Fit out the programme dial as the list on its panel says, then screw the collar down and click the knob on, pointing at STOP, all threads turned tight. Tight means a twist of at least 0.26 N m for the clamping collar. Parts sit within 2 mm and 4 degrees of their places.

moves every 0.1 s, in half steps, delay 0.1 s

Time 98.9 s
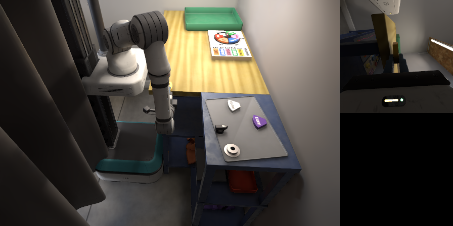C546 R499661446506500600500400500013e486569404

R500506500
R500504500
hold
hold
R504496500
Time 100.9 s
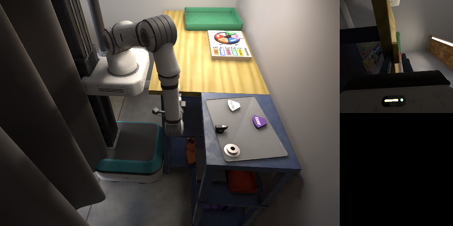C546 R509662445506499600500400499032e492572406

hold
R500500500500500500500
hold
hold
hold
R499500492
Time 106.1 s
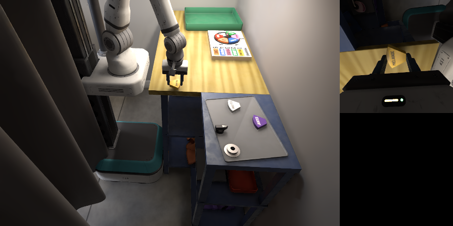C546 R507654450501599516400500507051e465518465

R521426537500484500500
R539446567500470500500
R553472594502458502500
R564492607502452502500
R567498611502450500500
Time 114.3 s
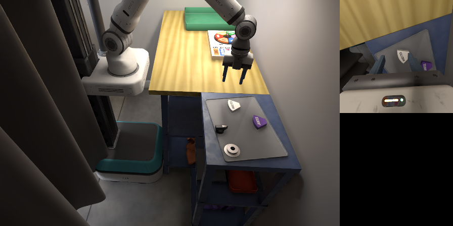C546 R567639427499600496597500475061e494532461

R484500373500480500500
R482500373502480500500
R484500371502480500500
R484504373502480500500
R485512375500480500500
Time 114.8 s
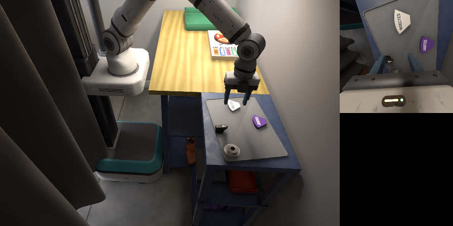C546 R563639393499600499600500494061e495538444

R485522375500480500500
R485536383500480500500
R486552399502484500500
R490556425500488500500
R494548452500492500500
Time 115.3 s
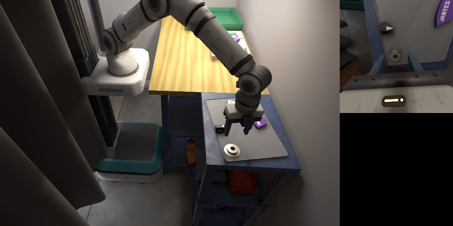C546 R559648363500600501599500510061e497553425

R498530476
R499512492
hold
hold
hold
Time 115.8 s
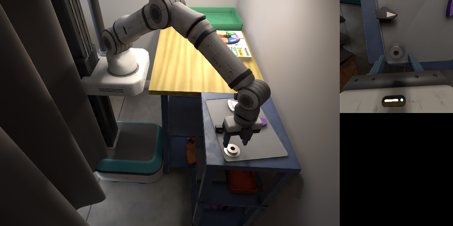C546 R559654358500600500599500513061e499560420

R500500500
R500504500500500500488
R500520500
R500538500
R500540500
R500528500
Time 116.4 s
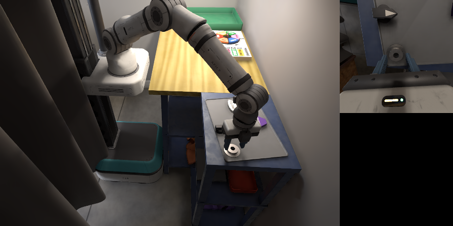C546 R559659358499600500599500513049e499561420

R500516500
R500510500
hold
hold
hold
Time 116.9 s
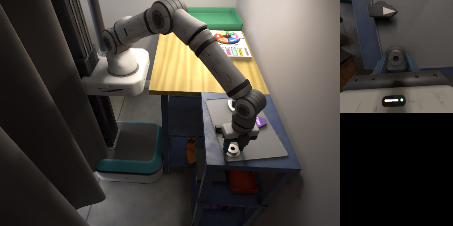C546 R559662358500600500599500513049e500563419

hold
hold
R498498502
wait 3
R500500500500500500460
R498500500500500500460
R498500500500500500460
R500500500500500500460
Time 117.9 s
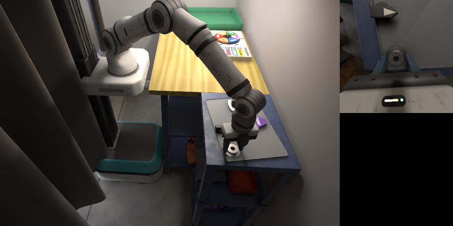C546 R558662359500600500599500513047e500563419

R500500500500500500462
hold
R500486500
R500462500
R500436506500498500500
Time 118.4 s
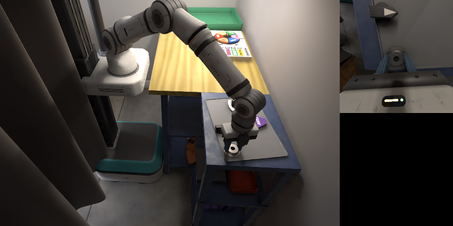C546 R558662359500600500599500513038e500563419

R501420520500496500500
R508420550500488500500
R512434585500480500500
R517458613500474500500
R520482627500470500500
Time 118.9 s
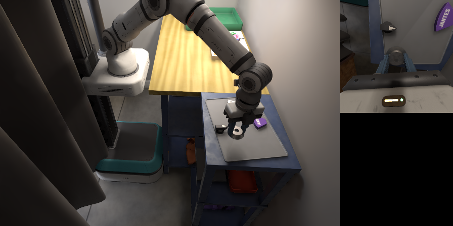C546 R560644369500600500598500521038e497550428

R522496631500468500500
R520500631502468500500
R520498631502470500500
R520498629502470500500
R520500631500470500500
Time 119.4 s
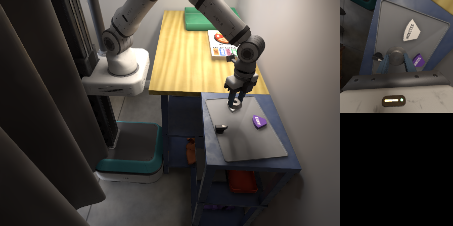C546 R565641403500600500588500548038e496538446

R520500631500470500500
R520498631502470500500
R520498629502470500500
R520500629502468500500
R520500631500468500500
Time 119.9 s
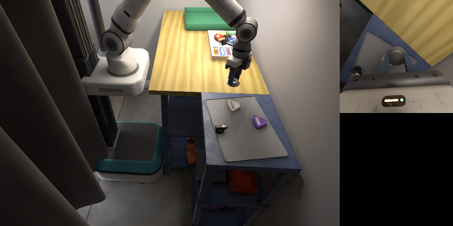C546 R571641437500600500571500570038e496533462

R520500631500470500500
R520498631502470500500
R520498629502470500500
R520500629502470500500
R520500631500470500500
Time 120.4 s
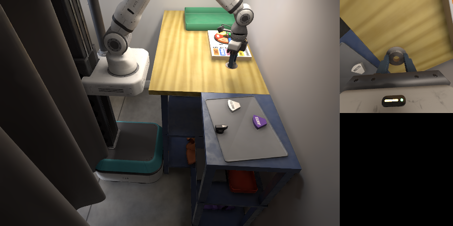C546 R577641472500600500549500587038e498532477

R520500631500468500500
R520498631502468500500
R520500629502470500500
R520500629502470500500
R520500631500470500500
